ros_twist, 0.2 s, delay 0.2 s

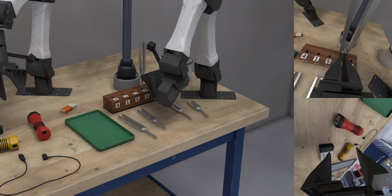R 329 -323 114, 48 19 -86, 29 89 36, 75. L 124 69 97, -65 -59 -48, -67 74 -1, 6. Camera 1680 142 754, -90 -4 -43, -4 100 0

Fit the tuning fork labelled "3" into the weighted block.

right_twist: {linear: {x: 0.000, y: 0.000, z: 0.000}, angular: {x: 0.00, y: 0.00, z: 0.00}}
right_gripper: {position: 0.075}
left_twist: {linear: {x: -0.002, y: -0.001, z: -0.019}, angular: {x: 0.01, y: 0.04, z: 0.02}}
left_gripper: {position: 0.000}
